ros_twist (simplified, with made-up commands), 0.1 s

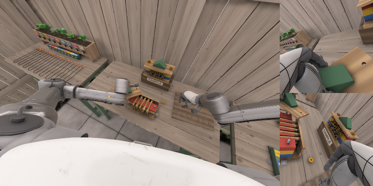R 464 -210 200, 0 0 -100, 86 50 0, 10, tips 16 32 134, 16 69 136, 7 47 80, -11 44 71. L 515 213 179, 3 3 -100, -85 -53 -4, 46, tips 13 -18 134, 26 -80 135, 7 -81 135, -12 -47 60. Base. Camera 125 13 769, 54 11 -83, 19 -98 0

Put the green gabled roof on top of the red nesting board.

right_twist: {linear: {x: 0.000, y: 0.000, z: 0.000}, angular: {x: 0.00, y: 0.00, z: 0.00}}
right_gripper: {position: 0.010}
right_thumb: {thumb_x: 0.000, thumb_y: 0.000, thumb_z: 0.000}
right_index: {index_x: 0.000, index_y: 0.000, index_z: 0.000}
right_middle: {middle_x: 0.000, middle_y: 0.000, middle_z: 0.000}
right_ring: {ring_x: 0.000, ring_y: 0.000, ring_z: 0.000}
left_twist: {linear: {x: -0.034, y: -0.131, z: 0.007}, angular: {x: 0.04, y: 0.00, z: -0.74}}
left_gripper: {position: 0.031}
left_thumb: {thumb_x: 0.000, thumb_y: 0.000, thumb_z: 0.000}
left_index: {index_x: 0.000, index_y: 0.000, index_z: 0.000}
left_middle: {middle_x: 0.000, middle_y: 0.000, middle_z: 0.000}
left_ring: {ring_x: 0.000, ring_y: 0.000, ring_z: 0.000}
cmd_vel: {linear: {x: 0.000, y: 0.000}, angular: {z: 0.00}}
